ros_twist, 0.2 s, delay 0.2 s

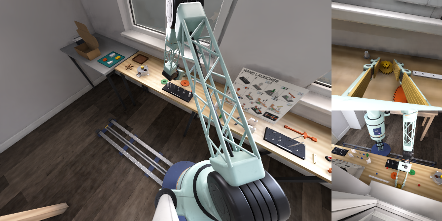R 1017 74 36, 72 -44 -54, -52 -85 0, 48. Base. Camera 50 213 804, 54 3 -84, 5 -100 0

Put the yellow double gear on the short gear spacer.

twist: {linear: {x: 0.000, y: 0.000, z: 0.000}, angular: {x: 0.00, y: 0.00, z: 0.00}}
gripper: {position: 0.008}
cmd_vel: {linear: {x: 0.000, y: 0.000}, angular: {z: 0.00}}
